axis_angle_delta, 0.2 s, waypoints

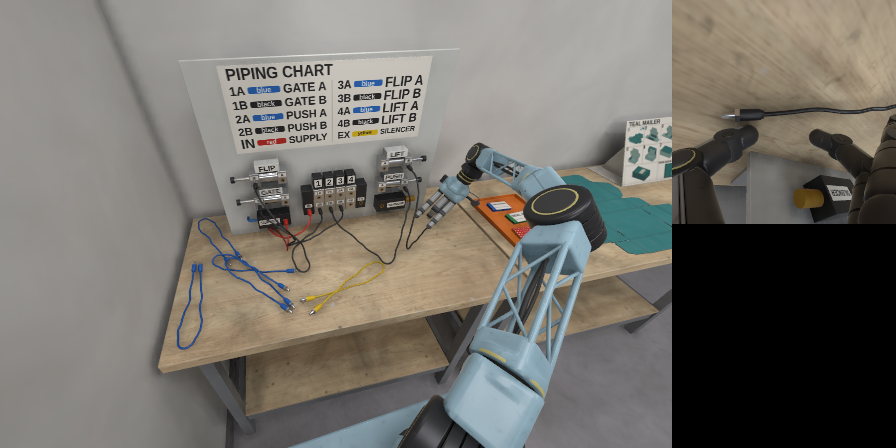R 796 -459 34, 16 36 -92, -55 81 23, 61, tips 0 -43 167, 30 123 158, 0 41 169, -30 122 159. Base. Head -16 40. Camera 22 179 750, 74 -21 -64, -28 -96 0

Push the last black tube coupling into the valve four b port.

position: -3.7 -2.1 0.0; rotation: -0.19 -0.14 -0.97 3.1; gripper: 5.9; thumb: 0.0 0.0 0.0; index: 0.0 0.1 -0.1; middle: 0.0 0.0 0.0; ring: 0.0 0.3 -0.3
base: 0.0 0.0 0.0
head: -0.5 0.2
